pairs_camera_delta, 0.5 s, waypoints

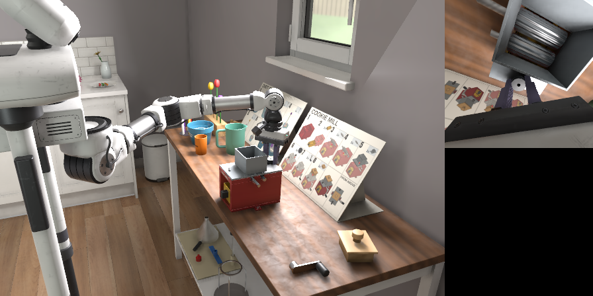R 173 43 1370, 0 92 39, -84 -21 49, 25. Base. Camera 716, -1 -92 -39

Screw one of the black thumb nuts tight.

position x=+1 y=+0 z=-2 rotation rx=-0.5 ry=+40.7 rz=+17.2 grip=+15 | base forward=+0 left=+0 turn_left=+0.0
